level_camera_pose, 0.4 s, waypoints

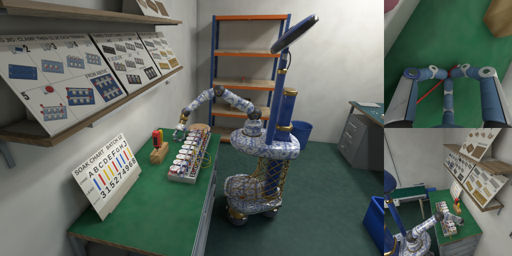R -132 833 1479, -32 86 -41, -95 -26 19, 8, tips 0 -10 132, 13 7 132, -9 7 132. Base. Camera 837, 0 43 90, 100 0 0
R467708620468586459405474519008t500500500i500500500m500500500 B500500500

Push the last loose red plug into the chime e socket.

R467706619469586459405475519000t500503499i495498498m505495497
